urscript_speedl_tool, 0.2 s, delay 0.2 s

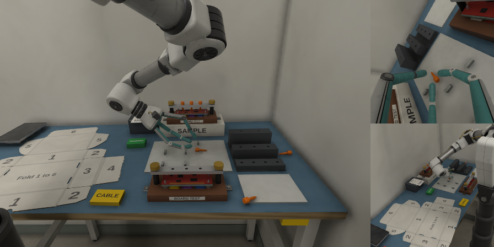R 6 377 684, 79 61 3, -61 80 -4, 28, tips 0 -21 200, 18 10 199, -18 10 199. Base. Camera 435, -2 41 91, 100 4 0

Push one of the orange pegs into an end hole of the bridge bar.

speedl(in_tool([-0.001, 0.001, 0.003, 0.02, 0.00, 0.01]), a=5)
rq_move(214)
set_thumb([0.000, 0.000, 0.000])
set_index([0.000, 0.000, 0.000])
set_middle([0.000, 0.000, 0.000])
set_base([0.000, 0.000, 0.00])
